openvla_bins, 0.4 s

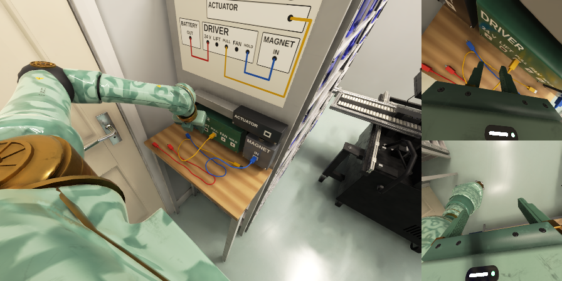R 426 361 52, 0 71 71, 76 46 -46, 110. L -59 -45 666, 14 36 92, 96 17 -21, 36. Base. Head 41 45. Camera 551, 0 -71 -71

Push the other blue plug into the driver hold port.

128 128 128 128 128 128 255 104 125 136 127 92 86 92 128 128 128 128 128
